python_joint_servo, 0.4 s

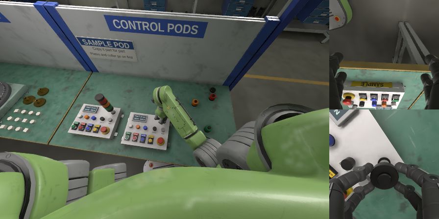R joints -25 -47 94 57 133 130 -150, 380 -55 120, 1 0 -100, 61 -79 0, 33, tips 19 -24 147, 18 25 147, -18 24 147, -18 -25 147. L joints 91 -12 54 72 95 -164 -113, 151 576 124, 31 -9 -95, 28 96 0, 126, tips 18 74 147, 18 -74 147, -18 -74 147, -18 74 147. Torso joints 750. Base. Head -10 62. Camera 94 -9 778, 46 -8 -88, -18 -98 0
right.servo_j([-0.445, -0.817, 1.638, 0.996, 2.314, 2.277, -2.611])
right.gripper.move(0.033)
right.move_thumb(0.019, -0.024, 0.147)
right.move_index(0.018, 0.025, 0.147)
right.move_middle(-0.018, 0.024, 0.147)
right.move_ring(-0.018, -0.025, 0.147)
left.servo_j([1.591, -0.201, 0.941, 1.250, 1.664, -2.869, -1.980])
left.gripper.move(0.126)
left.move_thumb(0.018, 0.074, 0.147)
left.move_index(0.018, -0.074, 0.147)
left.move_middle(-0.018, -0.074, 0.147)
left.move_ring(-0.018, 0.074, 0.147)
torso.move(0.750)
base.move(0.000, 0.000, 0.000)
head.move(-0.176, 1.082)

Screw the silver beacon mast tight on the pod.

right.servo_j([-0.441, -0.821, 1.632, 1.007, 2.321, 2.275, -2.594])
right.gripper.move(0.013)
right.move_thumb(0.019, 0.001, 0.136)
right.move_index(0.018, -0.009, 0.131)
right.move_middle(-0.018, -0.010, 0.131)
right.move_ring(-0.018, 0.008, 0.132)
